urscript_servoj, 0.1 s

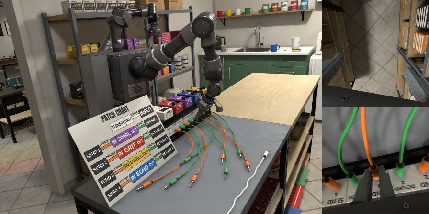R joints -29 133 -40 127 -1 30 18, 244 -449 63, -15 49 -86, -96 -29 0, 13. L joints 148 18 -138 79 -84 56 130, 528 284 405, 0 0 -100, 0 100 0, 110. Torso joints 710. Base. Camera -679 -1401 576, 55 77 -31, 79 -60 -9
servoj([-0.5065, 2.3218, -0.6897, 2.2113, -0.0241, 0.5305, 0.3188]) # right
rq_move(225) # right
servoj([2.5780, 0.3087, -2.4010, 1.3733, -1.4649, 0.9847, 2.2678]) # left
rq_move(0) # left
set_torso([0.710])
set_base([0.000, 0.000, 0.0000])

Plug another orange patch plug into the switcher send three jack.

servoj([-0.5040, 2.3217, -0.6745, 2.2638, -0.0244, 0.4896, 0.3354]) # right
rq_move(255) # right
servoj([2.5791, 0.3145, -2.4023, 1.3758, -1.4641, 0.9831, 2.2656]) # left
set_base([0.000, 0.000, 0.0006])
